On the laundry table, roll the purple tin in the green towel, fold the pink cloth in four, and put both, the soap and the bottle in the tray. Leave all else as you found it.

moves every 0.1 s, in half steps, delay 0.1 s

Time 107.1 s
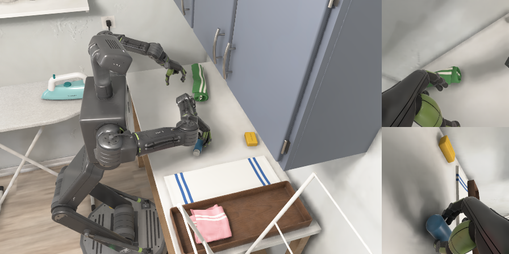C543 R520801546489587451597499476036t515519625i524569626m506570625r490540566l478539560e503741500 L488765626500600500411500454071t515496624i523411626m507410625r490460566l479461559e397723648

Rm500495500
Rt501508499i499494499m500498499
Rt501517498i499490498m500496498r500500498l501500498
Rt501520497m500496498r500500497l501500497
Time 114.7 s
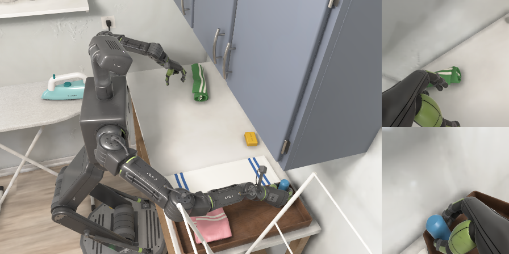C543 R606789471546553572583503445030t516521625i524567626m506566625r490543555l478542550e497745418 L488765625500600501411500454071t515496624i523411626m507410625r490460566l479461559e397723648

hold
R498500499
R498500499
R498502499
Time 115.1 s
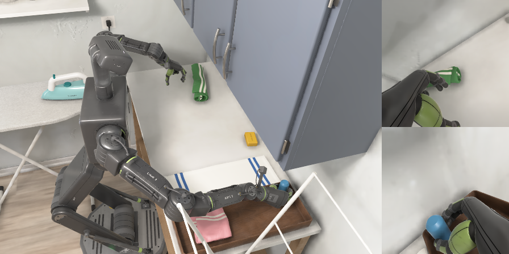C543 R606790471546553572583503445030t515521625i524567626m506566625r490543555l478542550e497745418 L488765625500600501411500454071t515496624i523411626m507410625r490460566l479461559e397723648

hold
hold
R498498499
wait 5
Rt501511498i499493498m500497499
R498496499t501500500i500499500m500499500
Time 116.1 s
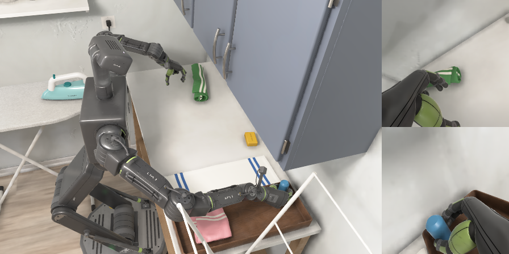C543 R606790471546553572583503445030t515521625i524567626m506566625r490543555l478542550e497745418 L488765625500600501411500454071t515496624i523411626m507410625r490460566l479461559e397723648

Rt500498500i500502500m500502500
Rt500496500i500504500m500504500
Rt500492500i500513500m500513500r500499502l500499501
Rt500480499i499523499m500524500r500496504l501498505
Rt500474499i499530500m500529501r500499505l500499504
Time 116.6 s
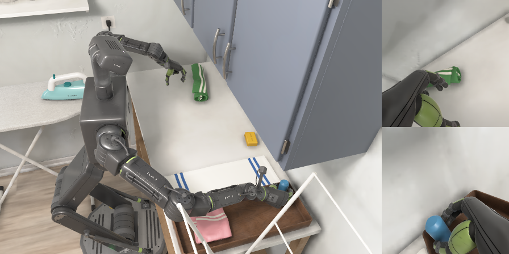C543 R606790471546553572583503445041t515516625i524572626m506571625r490543556l478542551e497745418 L488765625500600501411500454071t515496624i523411626m507410625r490460566l479461559e397723648

Ri500524499m500525500r500499503l501499506
Rr500500506
Ri500503499l501499504
Rr500499504
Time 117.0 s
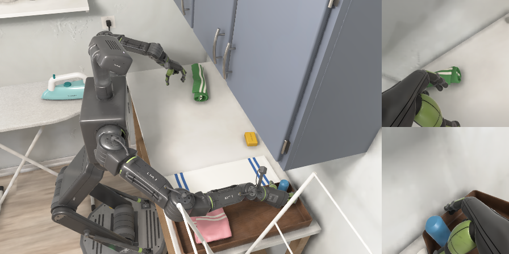C543 R606790471546553572583503445096t515490624i524603625m507602626r490541561l478540557e497745418 L488765625500600501411500454071t515496624i523411626m507410625r490460566l479461559e397723648

Rr500500502
Rm500501500l500500501
R498496499
hold
R498496499
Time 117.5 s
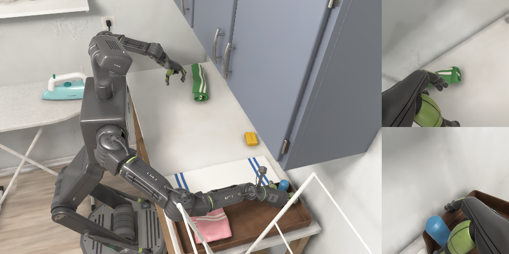C543 R606790471546553572583503445096t515490624i524604625m507604626r490540566l479539560e497745418 L488765625500600501411500454071t515496624i523411626m507410625r490460566l479461559e397723648

R498496499
R498494499
hold
R496496498
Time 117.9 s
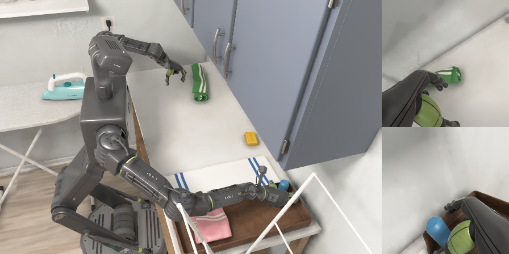C543 R607789471546553572583503445096t515490624i524604625m507604626r490540566l479539560e497745418 L488765625500600501411500454071t515496624i523411626m507410625r490460566l479461559e397723648

R493486492
R487468482
R481452472
R478444470
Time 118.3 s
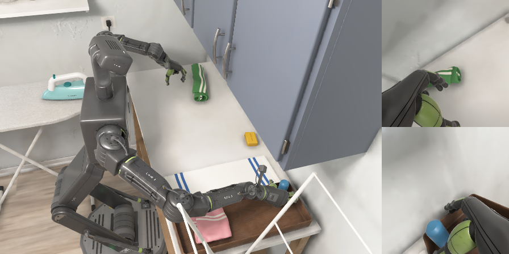C543 R605785469546553572583503445096t515490624i524604625m507604626r490540566l479539560e496743416 L488765625500600500411500454071t515496624i523411626m507410625r490460566l479461559e397723648

R472446480488494505500
R467450498470486513500e498412487 Le500500500
R465456515457480520500
R462466527448478524500
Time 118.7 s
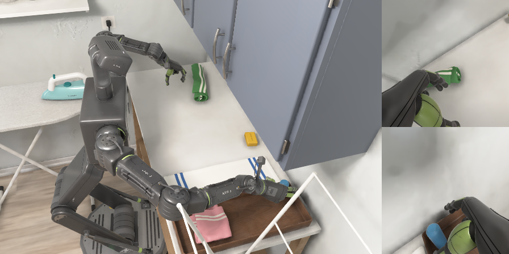C543 R599774466538565566587500450096t515490624i524604625m507604626r490540566l479539560e493730410 L488765625500600501411500454071t515496624i523411626m507410625r490460566l479461559e397723648

R463474535446474523500
R465476536447470522500
R468482535451464515500
R472488530456456506500
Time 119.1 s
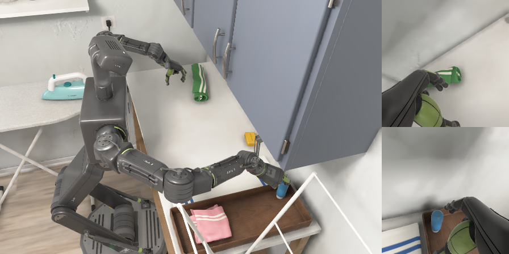C543 R590770472514591539595498469096t515490624i524604625m507604626r490540566l479539560e497716416 L488765626500600500411500454071t515496624i523411626m507410625r490460566l479461559e397723648

R476492528461450501500e511480522
R478494529466446500500e510484519
R479496530467446498500e508488518
R479498530467446498500
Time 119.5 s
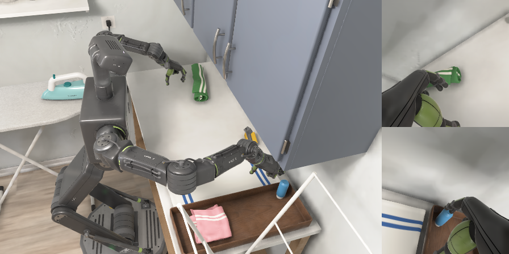C543 R585769478503599514600496508096t515490624i524604625m507604626r490540566l479539560e499711420 L488765625500600500411500454071t515496624i523411626m507410625r490460566l479461559e397723648

R478498529468444496500
R479498527473444495500
R479500523479442493500
R482500520487438491500
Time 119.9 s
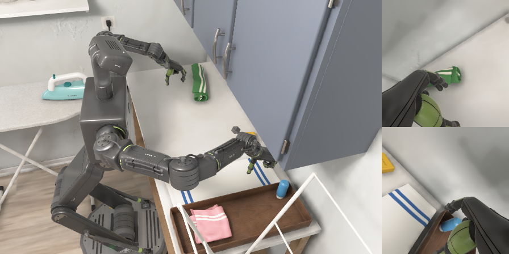C543 R581769484505600493588499548096t515490624i524604625m507604626r490540566l479539560e501710423 L488765626500600500411500454071t515496624i523411626m507410625r490460566l479461559e397723648

R483500518491438491500e499514493
R483500518491438491500
R485500519492438489500
R487502516494442490500
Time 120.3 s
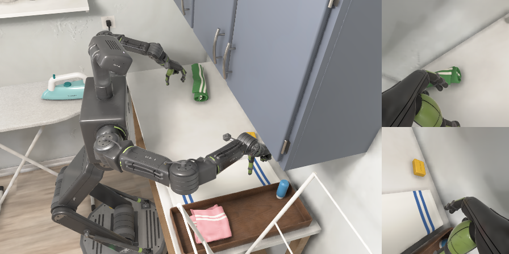C543 R578769489517598491556498583096t515490624i524604625m507604626r490540566l479539560e501713422 L488765625500600500411500454071t515496624i523411626m507410625r490460566l479461559e397723648

R489500512493452492500
R491498509494466494500
R493498505497480496500
hold
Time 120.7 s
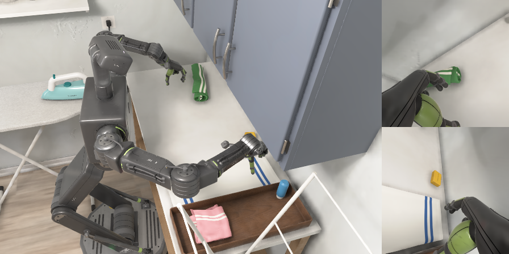C543 R576769492525597493527500596096t515490624i524604625m507604626r490540566l479539560e502718423 L488765626500600500411500454071t515496624i523411626m507410625r490460566l479461559e397723648

R497498496500498500500
hold
hold
B500501504
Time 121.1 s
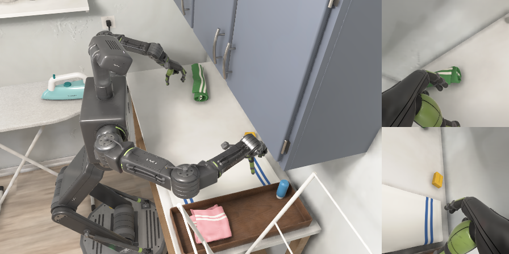C543 R576769491525597493525500597096t515490624i524604625m507604626r490540566l479539560e502719423 L488765626500600500411500454071t515496624i523411626m507410625r490460566l479461559e397723648

R498498499 B500505517
B500510534
B499515549
B499518559
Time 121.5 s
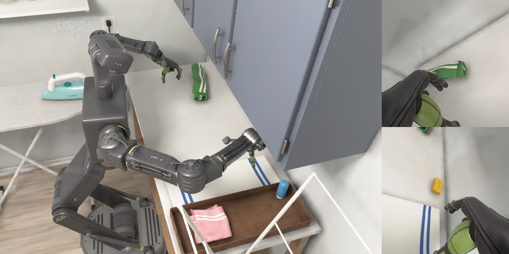C543 R577770505525597496518500598096t515490624i524604625m507604626r490540566l479539560e507719429 L480765632500600501415500448071t515496624i523411626m507410625r490460566l479461559e390723648

B499520565
B499519564
B499517558
B499514547
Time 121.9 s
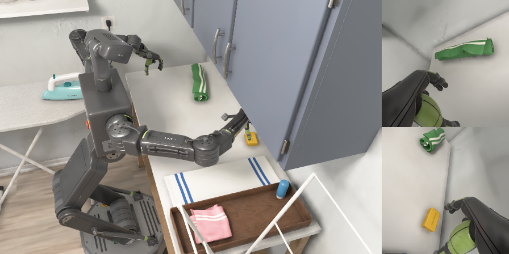C543 R574769545526597500499500600096t515490624i524604625m507604626r490540566l479539560e520719456 L454765652500600500426500432071t515496624i523411626m507410625r490460566l479461559e363723649

B499510533
R501500494 B500504515
hold
hold
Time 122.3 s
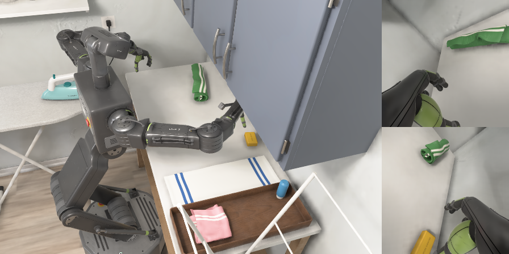C543 R570769561526597502491501600096t515490624i524604625m507604626r490540566l479539560e524719471 L442765658500600500432500427071t515496624i523411626m507410625r490460566l479461559e349723647

hold
hold
hold
hold
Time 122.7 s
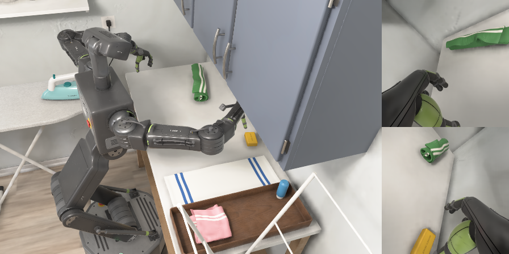C543 R571770560526597502491500600096t515490624i524604625m507604626r490540566l479539560e524719471 L443765657500600500432500427071t515496624i523411626m507410625r490460566l479461559e349723647

hold
hold
R520518497t500498499i500502499m500502499
R540538497
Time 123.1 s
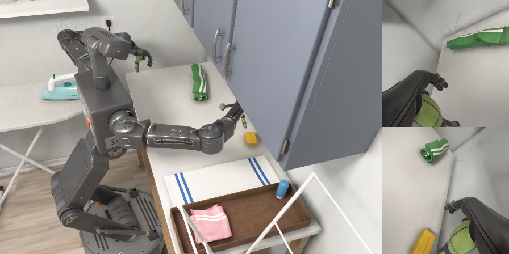C543 R571770561526597502491500600096t515490624i524604625m507605626r490540566l479539560e524719471 L443765657500600500432500427071t515496624i523411626m507410625r490460566l479461559e349723647

R558556497500502500500m500502500
R565562497t500499500i500501500
R555552495
R536534497
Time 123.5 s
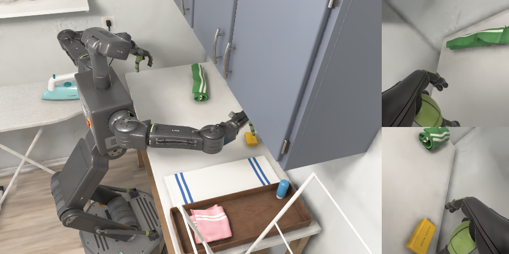C543 R584783560525597502492500600096t515487623i524606624m507607625r490540566l479539560e526727479 L443765657500600500432500427071t515496624i523411626m507410625r490460566l479461559e350723647

R515514497
hold
R499496497
R499498497500502500500
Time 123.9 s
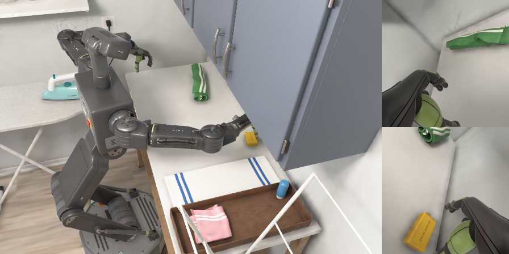C543 R587786560526597502492500600096t515488623i524606624m507607625r490540566l479539560e526731483 L443765657500600500432500427071t515496624i523411626m507410625r490460566l479461559e349723647

hold
hold
R499520497t500505501i500495501m500494500
R497544496503498499500
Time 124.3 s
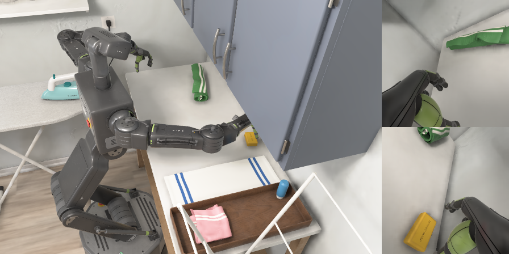C543 R587786560526597502493500600096t515488623i524606624m507607625r490540566l479539560e526731483 L443765657500600500432500427071t515496624i523411626m507410625r490460566l479461559e349723647

R496556498i500494501e499526506
R499552497t500507500i500495500m500495500
R498544499i500495500m500495500
R499534497t500506500i500496500m500495500
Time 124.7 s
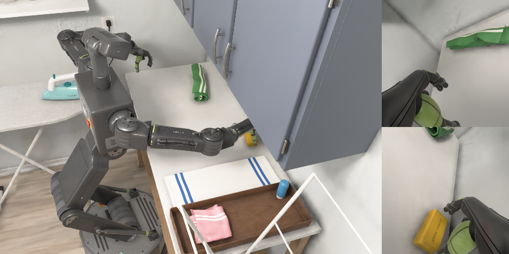C543 R587798560526597503492499600088t515496624i524597626m507599625r490540566l479539560e526736484 L443765657500600500432500427071t515496624i523411626m507410625r490460566l479461559e349723647

R499518497t500506500i500495500m500495500
Rt500507500i500495500m500495500
Rt500501500i500496500m500495500
Ri500501500m500499500
Rt500508501i500498500m500498500l500500499
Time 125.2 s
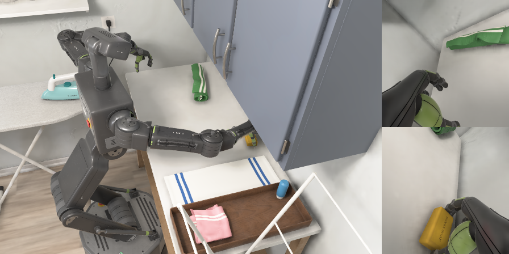C543 R587802560526597503492499600078t515500624i524592625m506593625r490540566l479539560e526739485 L443765657500600500432500427071t515496624i523411626m507410625r490460566l479461559e349723647

Rt500516501i500495501m500496500r500500497l500500497
Rt500520501i499492501m500494500l501500497
Rt501517500m500493500r500500497
Rm500492500r500500497l501501498
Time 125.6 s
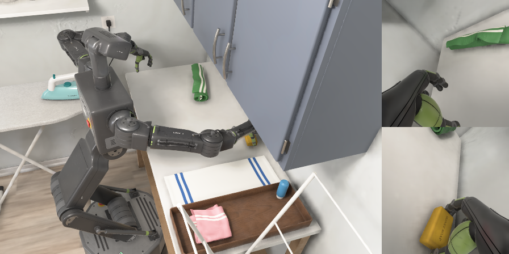C543 R587802560526597503492499600075t515503625i524593626m507594625r490540563l479539557e526739485 L443765657500600500432500427071t515496624i523411626m507410625r490460566l479461559e349723647

Ri500491501l501501498
Rr500500497l500500498
R499500497r500500497l500500498
hold
Ri499491500r500501497l500501498
hold
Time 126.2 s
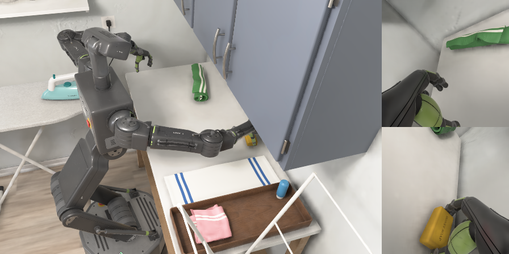C543 R587802560526597503492499600075t515503624i524593626m507593625r490540558l479540553e526739485 L443765657500600500432500427071t515496624i523411626m507410625r490460566l479461559e349723647

hold
R499472490500502500500r499501499l500501498
R494446477500508500500
R488446439500524500500
R477464399500538500500r500501499e488446384
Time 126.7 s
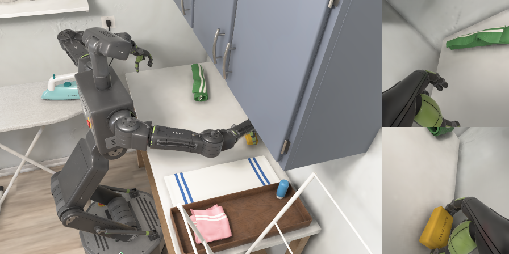C543 R587797558526597502495500600075t515503624i524593625m507593626r490542557l478542551e526736481 L443765657500600500432500427071t515496624i523411626m507410625r490460566l479461559e349723647

R473478381500544500500
R472484380502546501500
R471484382502546501500
R472484383501548503500
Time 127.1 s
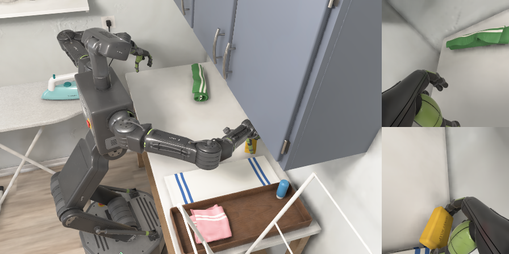C543 R582791534526596494526499597075t515503624i524593625m507593626r490542556l478542551e520726456 L443765657500600500432500427071t515496624i523411626m507410625r490460566l479461559e349723647

R471482385499548502500
R472478383499546502500
R472476383499546502500
R473476381500546500500
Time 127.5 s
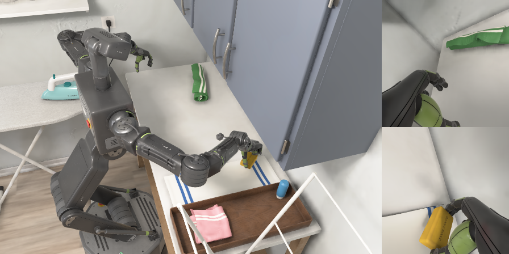C543 R576788508522597486557499582075t515503624i524593625m507593626r490542556l478542551e508724435 L443765657500600500432500427071t515496624i523411626m507410625r490460566l479461559e350723647

R475478382500546500500
R475482382499546502500
R473492381499546502500
R473504386499544502500
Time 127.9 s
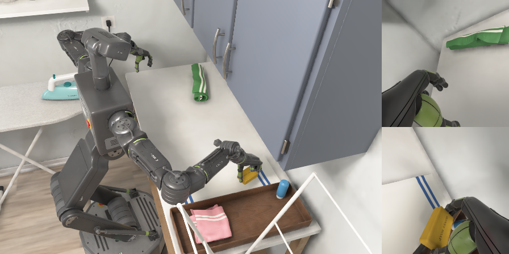C543 R570784482515597480582499557075t515503624i524593625m507593626r490542556l478542551e493727421 L443765657500600500432500427071t515496624i523411626m507410625r490460566l479461559e350723647

R478528402499538502500
R485548423497530501500
R492562459498516499500
R499564490
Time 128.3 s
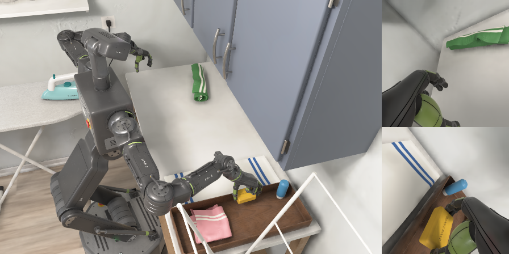C543 R565789460508597476595500531075t515503624i524593625m507593626r490542556l478542551e481730414 L443765657500600501432500427071t515496624i523411626m507410625r490460566l479461559e350723647

R499550502
R499530502
R500514500
hold
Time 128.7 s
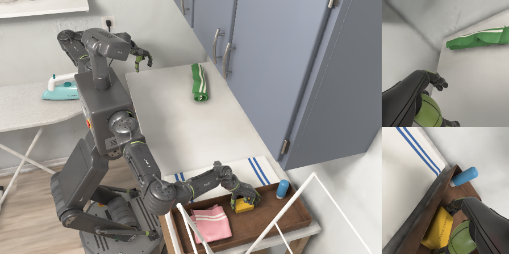C543 R565801458508597476596499529075t515502624i524592625m507593625r490542556l478542551e482730415 L443765657500600501432500427071t515496624i523411626m507410625r490460566l479461559e350723647

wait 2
R500502500t501513501i500494501m500495500
R500500500t500504500i500498500m500498500
R500496500t500499500i500501500m500501500
R500494500t500497500i500503500m500503500
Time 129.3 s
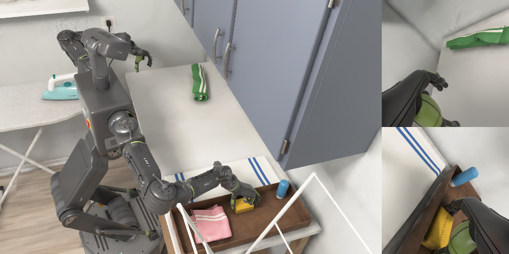C543 R565801458508597476596499529076t515502624i524592625m506593625r490542556l478542551e482730415 L443765657500600501432500427071t515496624i523411626m507410625r490460566l479461559e350723647

R500492500t500495500i500505500m500505500
R499488502t500491500i500508500m500509500r500500503l500499504
R499468502t500493500i500506500m500506500r500499504l500499503
R499444502t500497500m500503500r500498507l501498506
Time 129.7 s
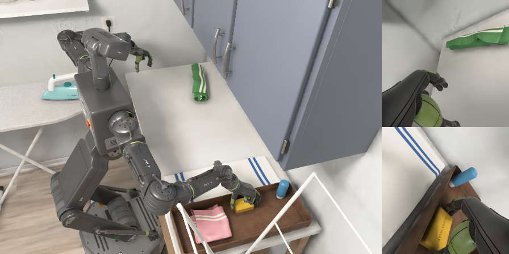C543 R565799458508597476596499529088t515496624i524599625m507599626r490542556l478541551e482730415 L443765657500600501432500427071t515496624i523411626m507410625r490460566l479461559e350723647

R493428508501498503500r500500504l500500503
R486428522501496503500r500500504l500500503
R466446554503488504500r500500502l500500502
R444466586504480505500r500500502
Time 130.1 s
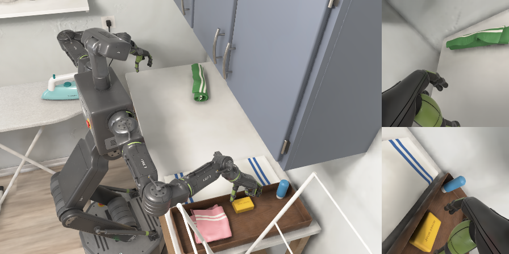C543 R564785460508597477595500531094t515493624i524602625m507602626r490541563l478540557e480730414 L443765657500600501432500427071t515496624i523411626m507410625r490460566l479461559e350723647

R436476602506476506500r500500502
R435480604508476507500l501500501
R433480603506474506500r500499501
R434482601506476506500r500499501
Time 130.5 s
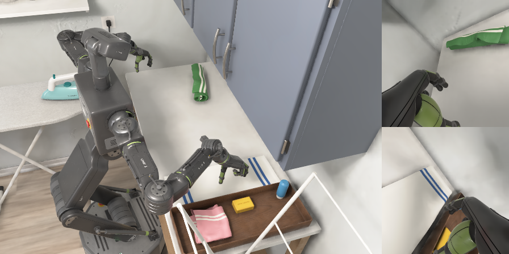C543 R551779481508598482589502546094t515493624i524602625m507602626r490541565l478540558e482729415 L443765657500600501432500427071t515496624i523411626m507410625r490460566l479461559e350723647

R436480602508476507500l500499501
R436480602508476507500e551476532 Le501500498
R436480602508476507500e556468539 Le501500498
R436480602507476504500e560464548
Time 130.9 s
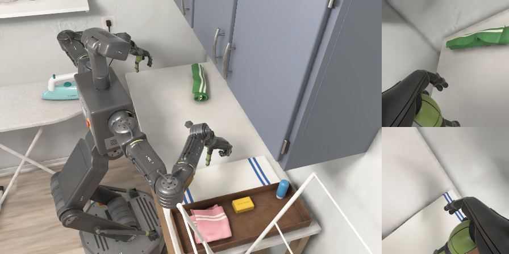C543 R536775503506599488578502562094t515493624i524602625m507602626r490540566l479539559e492726420 L443765657500600500432500427071t515496624i523411626m507410625r490460566l479461559e350724647

R437482600506476506500 Le496498498
R437478600508476507500
R434480601508474507500
R435482599506476506500
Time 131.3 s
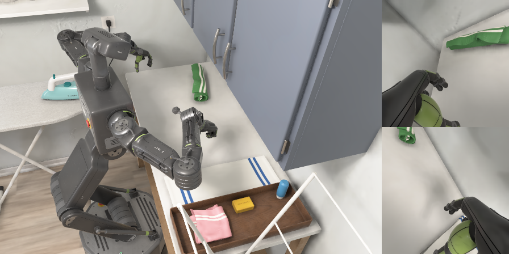C543 R522771526505600494565502576094t515493624i524602625m507602626r490540566l478539560e506718433 L443765657500600501432500427071t515496624i523411626m507410625r490460566l479461559e350723647

R439482596506478506500
R444482588509478505500e539470587
R457486568507484504500
R471490541504490502500
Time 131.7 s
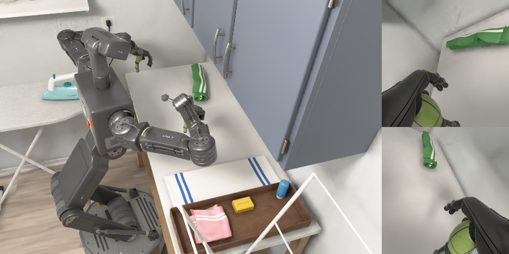C543 R508768548501600499551501586094t515493624i524602625m507602626r490540566l478539560e517711453 L443765657500600500432500427071t515496624i523411626m507410625r490460566l479461559e350723647

R486494517502494501500
hold
R500498496502500501500
hold
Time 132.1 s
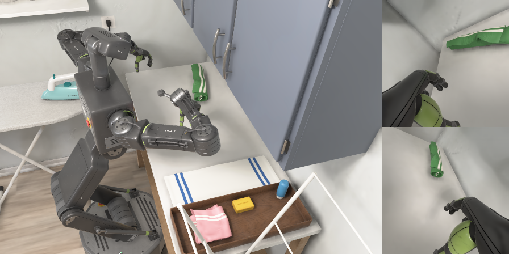C543 R504766554500600500547500589094t515493624i524602625m507602626r490540566l478539560e520709460 L443765657500600500432500427071t515496624i523411626m507410625r490460566l479461559e350723647

hold
B500499493
B500498481
B501496467
